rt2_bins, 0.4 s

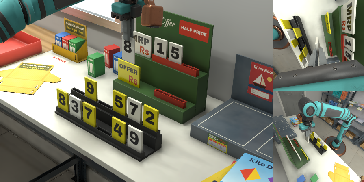R 738 -228 282, 2 0 -100, 99 -14 2, 7. Camera -415 -1052 844, 73 50 -48, 57 -82 1

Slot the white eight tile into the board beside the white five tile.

0 152 54 135 127 126 128 255
